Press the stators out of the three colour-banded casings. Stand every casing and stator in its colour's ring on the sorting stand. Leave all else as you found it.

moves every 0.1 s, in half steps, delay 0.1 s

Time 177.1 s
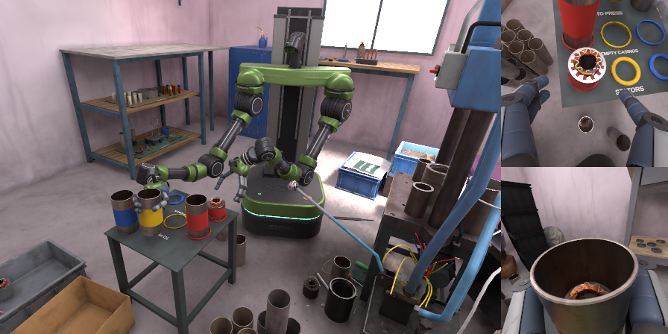C526 R418635448502502400400498498031t500474643i512522643m488523643e454654567 L482653505456579456426497568106t500563646i512439647m488439647e567662566

R589352496492486521500 L662544545507508533500
R612356498492486521500 L669530533506500536500
R626364501492486521500 L674516521507492538500
R641378504494484520500 L674502514507486538500
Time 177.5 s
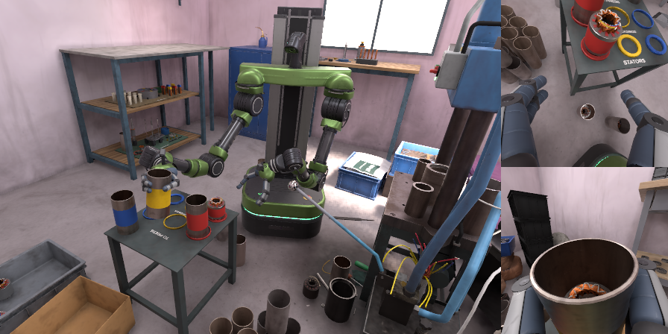C526 R431613447509496400401488492031t500474643i512522643m488523643e456651563 L506660512441571462432483571110t500564645i512437647m488437647e589675578

R651392507496484519500 L674490507507480538500
R659408509497484518500 L674478502504474537500
R666422512498486515500 L673470498502470537500
R670436516500484514500 L670462497499468536500
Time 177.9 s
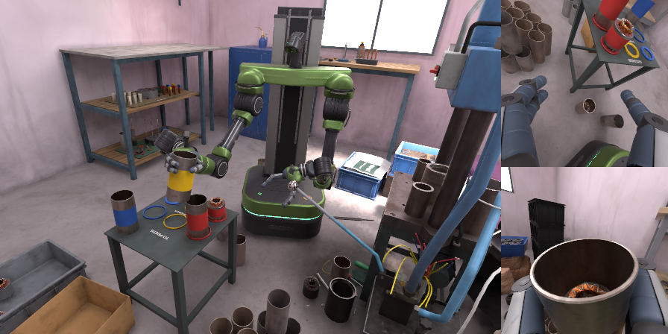C526 R454597447517494402404478485031t500474643i512522643m488523643e462650557 L533659513431560459432466564110t500564645i512437647m488437647e604681593

R674448518500484512500 L669458496498466534500
R676458522502484511500 L668452497495464534500
R679466525503484508500 L666450498493464530500
R678474528504484507500 L666448502489462528500
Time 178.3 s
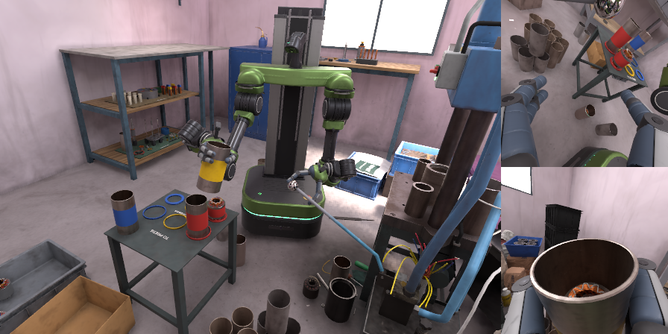C526 R481589449526493404407472477031t500474643i512522643m488522643e472651553 L560652512429546447429452552110t500564645i512437647m488437647e609683605

R677482531506484506500 L666446505488462526500
R677488533506482506500 L665444510484462524500
R676492536507480503500 L663444516482464521500
R675496539507480503500 L663444523480464517500
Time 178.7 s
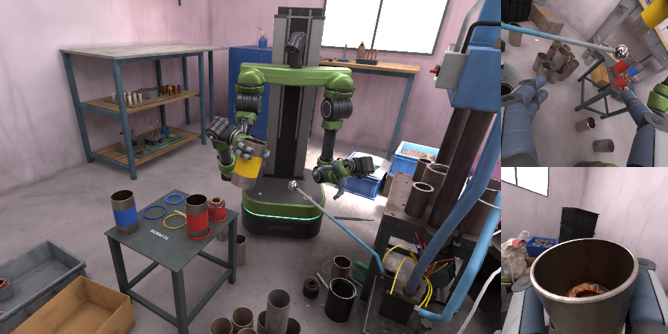C526 R506587452533495406409471470031t500474643i512522643m488522643e485653551 L582645512434534433428445542110t500564645i512437647m488437647e608683610

R675498542507480503500 L660444530480464513500
R674498545507478503500 L660442537478464509500
R673498547507476500500 L657442543477464505500
R672498548507476500500 L655442552477466500500
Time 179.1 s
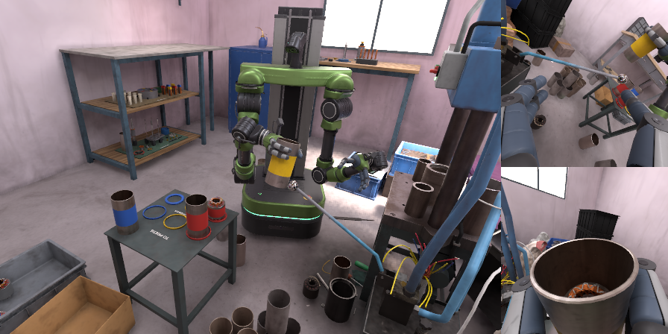C526 R538588458544497410413472459031t500474643i512522643m488522643e498655551 L611635515448520417425442533110t500564645i512437647m488437647e607683609

R673498550507476500500 L652442558476466496500
R671498551506474501500 L650440567478468490500
R671496551506474501500 L647440573477468486500
R669494552504472500500 L643438578480470479500
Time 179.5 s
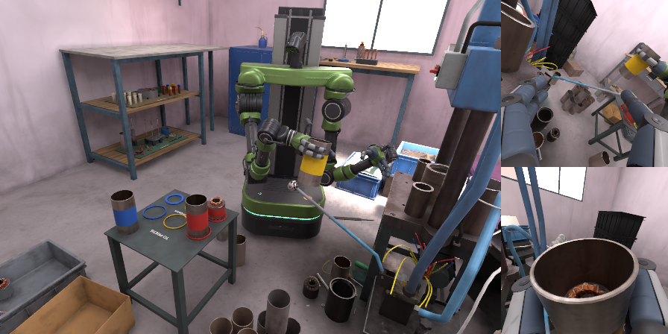C526 R566589465555498417419475447031t500474643i512522643m488522643e511655552 L636626523464509407420447526110t500564645i512437647m488437647e612683606

R668492553504474500500 L639434583482472476500
R669488555504472500500 L635430588485472472500
R669484555503474501500 L632424590489474467500
R669480555502474499500 L626416589493476462500
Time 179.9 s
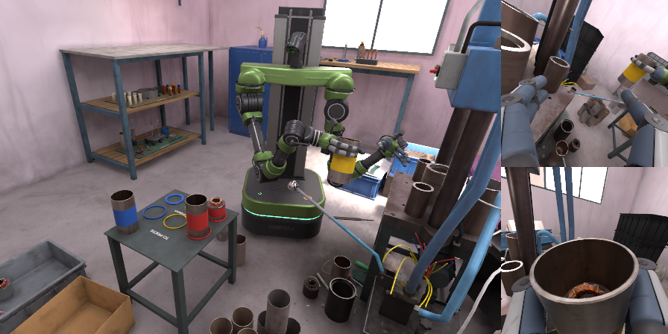C526 R594589473567498425427477435031t500474643i512522643m488522643e524653554 L658616535479503402411459518110t500564645i512437647m488437647e626681603

R667478556502474499500 L621406585496478460500
R667476556502474496500 L614392577501478457500
R667474556502476496500 L605384566505480455500
R667472556502478496500 L585388549506484461500
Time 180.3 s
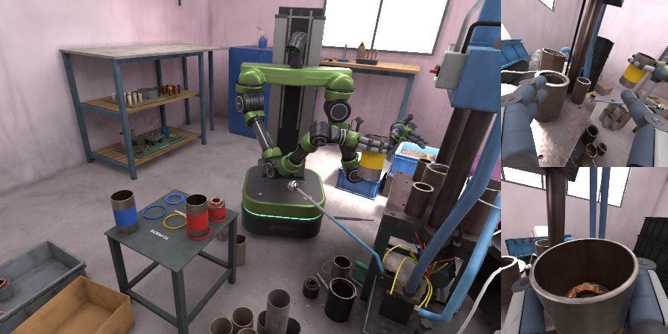C526 R622587481577496436437479426031t500474643i512522643m488522643e537647555 L679602547492503400402479507110t500564645i512437647m488437647e650673605

R667468556501478497500 L563404529506488468500
R665466557502480499500 L536436515
R665466557503482498500 L516464507
R666468559503486498500
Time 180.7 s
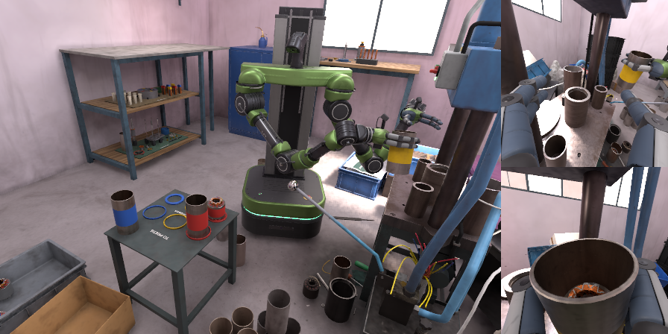C526 R649585489584494445445482418031t500474643i512522643m488522643e550639557 L691587553500507400400498500110t500564645i512437647m488437647e670660609

R667472560503488498500
R667478563504492500500
R661484565
R639492560503500505500
